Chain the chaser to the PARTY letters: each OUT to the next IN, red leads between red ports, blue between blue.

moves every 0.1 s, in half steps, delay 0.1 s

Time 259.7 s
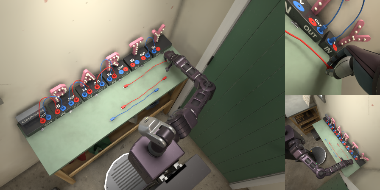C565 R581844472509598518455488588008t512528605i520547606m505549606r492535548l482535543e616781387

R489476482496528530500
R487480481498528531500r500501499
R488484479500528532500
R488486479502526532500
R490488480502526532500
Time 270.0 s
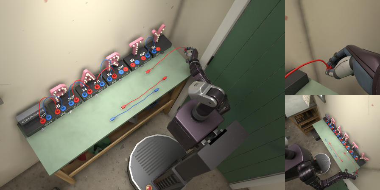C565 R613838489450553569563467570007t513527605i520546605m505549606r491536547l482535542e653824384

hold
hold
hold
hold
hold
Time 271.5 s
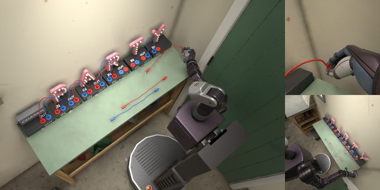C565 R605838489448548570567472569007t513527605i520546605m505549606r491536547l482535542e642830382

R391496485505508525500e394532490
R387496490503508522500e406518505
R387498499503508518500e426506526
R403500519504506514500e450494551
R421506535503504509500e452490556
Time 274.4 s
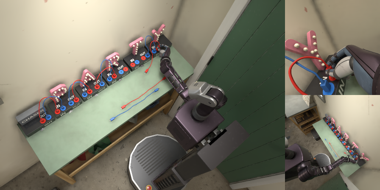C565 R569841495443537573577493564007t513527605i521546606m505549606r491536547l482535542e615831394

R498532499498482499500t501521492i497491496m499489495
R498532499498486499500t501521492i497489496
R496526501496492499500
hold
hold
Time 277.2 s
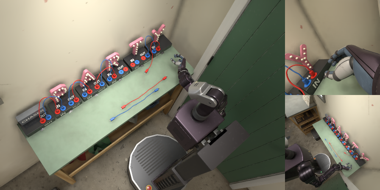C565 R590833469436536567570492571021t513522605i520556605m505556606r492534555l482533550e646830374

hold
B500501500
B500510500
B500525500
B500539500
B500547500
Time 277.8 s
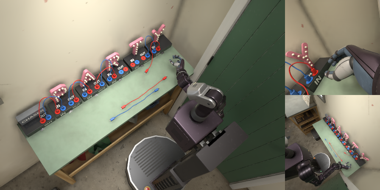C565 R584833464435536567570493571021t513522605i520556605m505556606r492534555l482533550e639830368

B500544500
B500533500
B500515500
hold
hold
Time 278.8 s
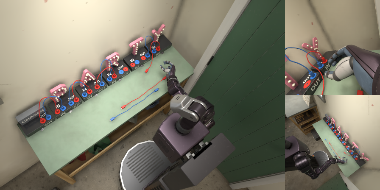C565 R572833455436536567570492571021t513522605i520556605m505556606r492534555l482533550e628830360

R498502499503486497500
R496502501504470493500
R496502501507460492500
R497502501506460494500
R495504503506460494500
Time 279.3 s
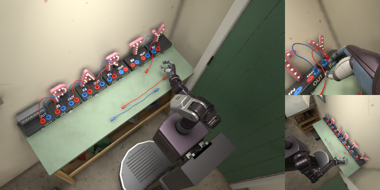C565 R571833455424537553552487584021t513522605i520556605m505556606r492534555l482533550e639823364

R493504502506460494500
R493504502506460494500
R492504504508460494500
R492502504508460494500
R491502503508460494500
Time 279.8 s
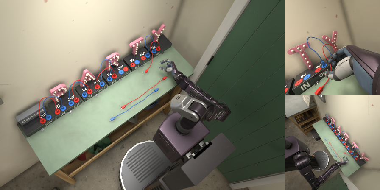C565 R569834455412539527520479596021t513522605i520556605m505556606r492534555l482533550e648814373

R491502503506460494500
R490504505506460494500
R490504505507460492500
R490504505509462492500
R488504504507462492500e489478547
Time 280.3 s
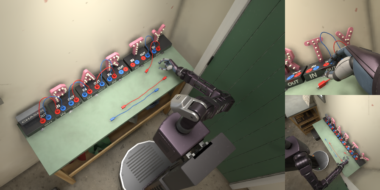C565 R567836456410543499487473595021t513522605i520556605m505556606r492534555l482533550e651805385

R486504504507460492500
R485504506508462490500
R483502507508462488500
R481502506509464484500
R480502508510464482500
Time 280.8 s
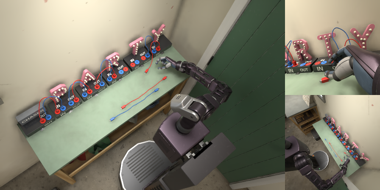C565 R564837456418552474455470584021t513522605i520556605m505556606r492534555l482533550e645801397

R478502510510468476500
R476502509511472472500
R474502508513480466500
R473502510514488465500
R473502510514490463500
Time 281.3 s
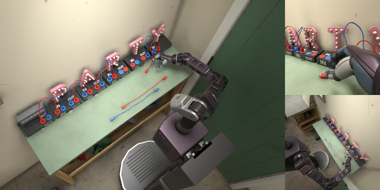C565 R559839459440572465432477569021t513522605i520556605m505556606r492534555l482533550e639793408

R473504510514490463500
R475506511516490463500
R476508509518488466500
R477514507519484468500
R479520506519482473500
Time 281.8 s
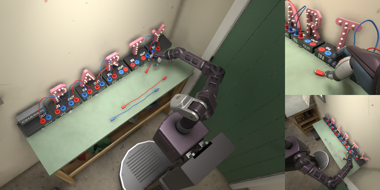C565 R554841462467590471420490560021t513522605i520556605m505556606r492534555l482533550e633787416

R487516502512486483500
hold
hold
hold
hold
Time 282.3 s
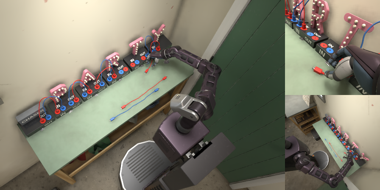C565 R553844462476594474416493554021t513522605i520556605m505556606r492534555l482533550e629788417

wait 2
R501498498
R501498498503500499500
hold
R499498497
hold
R497502495
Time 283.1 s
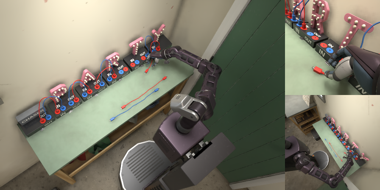C565 R553844462476594475416493554021t513522605i520556605m505556606r492534555l482533550e630787417

R490518486
R483538475497498501500
R482548477
R489546488
R494538494
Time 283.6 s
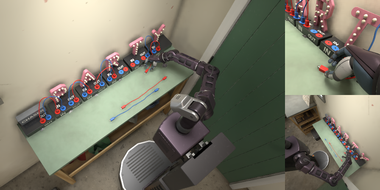C565 R550852459476593474416493553021t513522605i520556605m505556606r492534555l482533550e627792416

R497528497
R497516497
hold
hold
R500500500t500505500i500495500m500495500
R502500501
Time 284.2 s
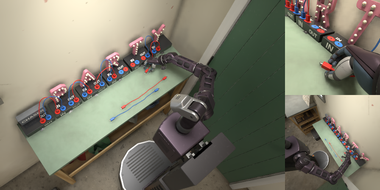C565 R550856459476593474416493554021t513523605i520556605m505556605r492534555l482533550e626794416

Rt500505500i500494500m500495500
Rt500505500i500494500m500495500
Rt500501500i500499500m500495500
Rm500494499
Rt500500499m500494500
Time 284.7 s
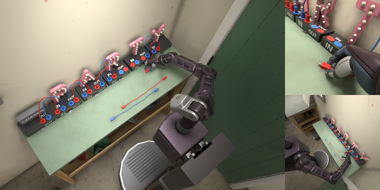C565 R550856459476593474416493554011t513527605i521551606m506549606r492534555l482533550e626794416

R499498497501500498500
R499484496503496497500t500510498i499495499m499498499r500500499
R500468494508490496500t501517495i499492498m499495497r500500498l501501498
R499456496515480494500t501520494i498491497m499494496r500500497
R500456494520472492500t501514495i498492497l501500498
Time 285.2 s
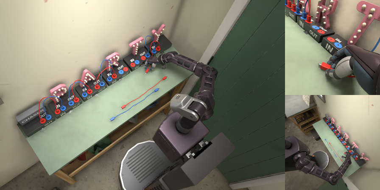C565 R551852459478595476414493550008t512528605i520550606m505548606r492534554l482533549e627791417

R502466492522468490500r500500498l500500498
R504472493521468492500t502514495i499492497r500500498l500500498
R504480493523468495500r500500498l500500498
R504480495525466495500
R504484493525466495500r500500498l500501498
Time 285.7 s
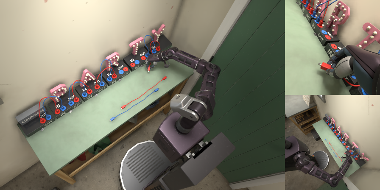C565 R552845458489599490403492524008t512528605i520550606m505547606r492534551l482533546e629787418

R504486493524468497500
R504488493523468499500
R506490494525468502500m500494497r500501498l500501499
R506490494525468502500
R506490494526470504500
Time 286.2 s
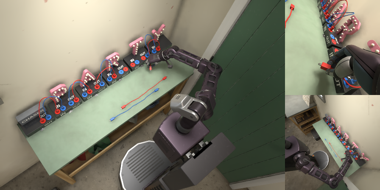C565 R553842458490599509401491494008t512528605i520550606m505547605r492534548l482535544e631786417

R504490493528470505500
R504490493527472507500
R505490497528472509500r500501499
R505490497528474511500
R504492499529476514500
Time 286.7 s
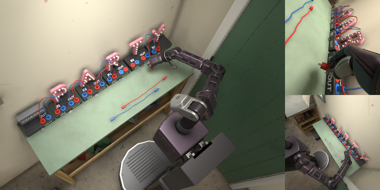C565 R555840458480594528406490468008t512528605i520550605m505547605r492535547l482535543e635785415

R504492501531478514500
R501492503532480517500
R501492504532484519500
R498494506533488521500
R495496509533494521500
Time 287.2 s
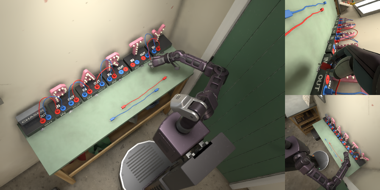C565 R555838459462580546414488450008t512528605i520550605m505547605r492536547l482535543e640787411

R492496512535498522500
R488498517535500522500
R484500522534500524500
R477502530534498524500
R470506541532496523500
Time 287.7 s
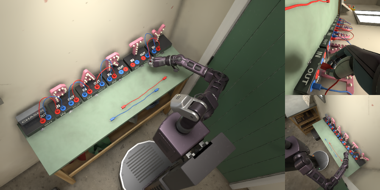C565 R552836464448556564418486445008t512528605i520550605m505547605r492536547l482535543e638798406

R464510547529496522500
R462512544522496518500
R465512537515496511500
R478506522
R489502507504498501500
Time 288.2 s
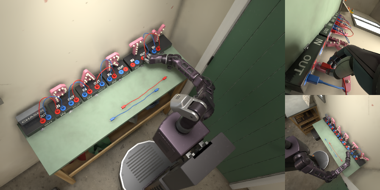C565 R544838475439535571422485439008t512528605i520550605m505547605r492536547l482535543e623810405

hold
hold
R501498498
R501500498501500498500
R501504496504500495500
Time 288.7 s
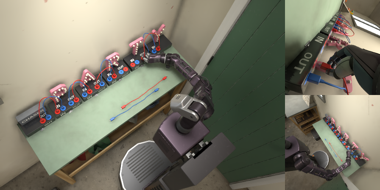C565 R543839475438534571422486439008t512528605i520550605m505547605r492536547l482535543e623810405

R502506494504500495500
R501508496
R501510498
R498512499
R498514499500504500500
